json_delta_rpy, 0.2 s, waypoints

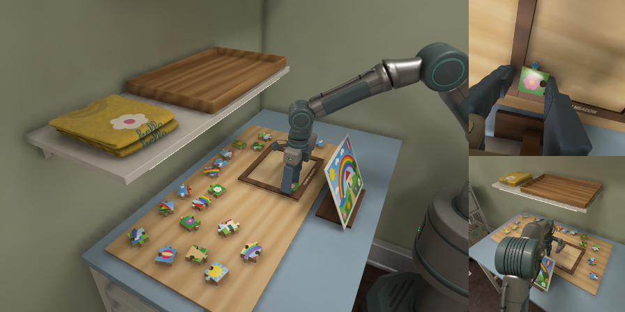R 528 372 35, 0 0 -100, 25 -97 0, 57. Base. Camera 53 1124 694, 60 -59 -54, -71 -71 -1

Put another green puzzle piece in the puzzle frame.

{"arm": {"position": {"x": 0.2, "y": -0.4, "z": 14.5}}}
